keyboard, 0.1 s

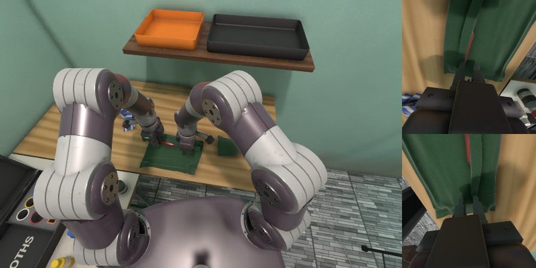R -49 671 368, 0 100 1, 17 -1 98, 20. L -195 663 403, 0 100 0, -16 0 -99, 20. Base. Head -6 56. Camera 1460, 0 83 56, 100 0 0

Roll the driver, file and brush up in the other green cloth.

R> a1 r1 s3 z3 L> a1 r1 s4 z3
